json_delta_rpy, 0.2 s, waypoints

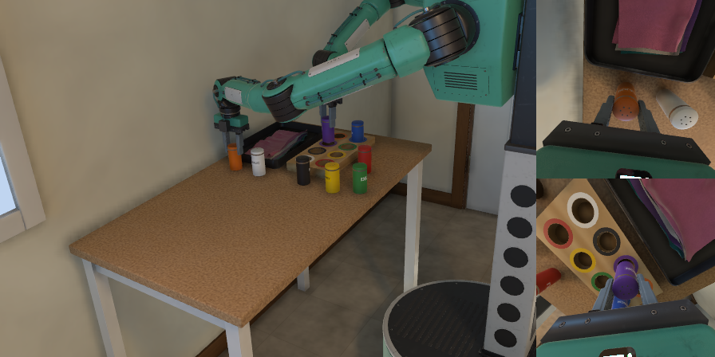R 550 -37 110, 0 0 -100, 91 -43 0, 41. L 754 230 71, 0 1 -100, -100 -1 0, 42. Base. Camera -401 1534 779, 56 -71 -43, -81 -59 -8

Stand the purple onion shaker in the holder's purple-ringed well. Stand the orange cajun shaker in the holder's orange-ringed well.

{"right": {"position": {"x": 0.6, "y": -0.5, "z": -3.9}, "grip": 0.33}, "left": {"position": {"x": 0.0, "y": -0.1, "z": -0.4}, "rotation": {"roll": 0.1, "pitch": 0.0, "yaw": 0.0}, "grip": 0.33}}
